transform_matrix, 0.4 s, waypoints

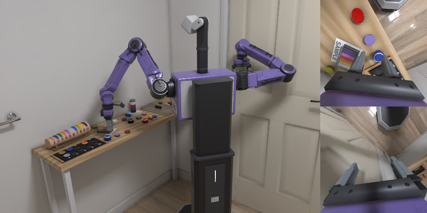R 322 -368 278, 0 0 -100, 0 100 0, 94. L 195 543 74, 0 0 -100, -99 14 0, 48. Base. Camera -1455 510 756, 93 -16 -33, -19 -98 -5
right matrix: -1.000 0.000 0.000 0.322 0.000 1.000 -0.001 -0.368 0.000 -0.001 -1.000 0.278; gripper: 0.094
left matrix: -0.138 -0.990 0.000 0.195 -0.990 0.138 0.004 0.543 -0.004 0.001 -1.000 0.074; gripper: 0.048
base: 0.000 0.000 0.000

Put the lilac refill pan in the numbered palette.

right matrix: -1.000 0.000 0.001 0.321 0.000 1.000 0.000 -0.368 -0.001 0.000 -1.000 0.279
left matrix: -0.137 -0.991 -0.001 0.209 -0.990 0.137 0.004 0.504 -0.004 0.001 -1.000 0.055
